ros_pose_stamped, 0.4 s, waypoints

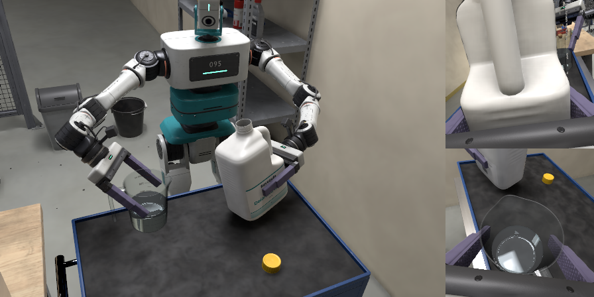R 618 -378 95, 38 64 -67, 86 -51 0, 115. L 680 -106 116, 34 -92 -21, -94 -30 -17, 117. Camera 1402 -528 791, -75 35 -56, 39 92 4
right_pose: {position: {x: 0.6179, y: -0.3782, z: 0.0945}, orientation: {x: -0.793, y: -0.453, z: -0.354, w: 0.201}}
right_gripper: {position: 0.1153}
left_pose: {position: {x: 0.6801, y: -0.1056, z: 0.1162}, orientation: {x: 0.596, y: -0.501, z: 0.545, w: 0.311}}
left_gripper: {position: 0.1174}

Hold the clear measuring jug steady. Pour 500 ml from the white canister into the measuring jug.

right_pose: {position: {x: 0.6166, y: -0.3778, z: 0.0945}, orientation: {x: -0.793, y: -0.453, z: -0.354, w: 0.201}}
right_gripper: {position: 0.1053}
left_pose: {position: {x: 0.6663, y: -0.0923, z: 0.0921}, orientation: {x: 0.578, y: -0.444, z: 0.549, w: 0.409}}
left_gripper: {position: 0.1073}
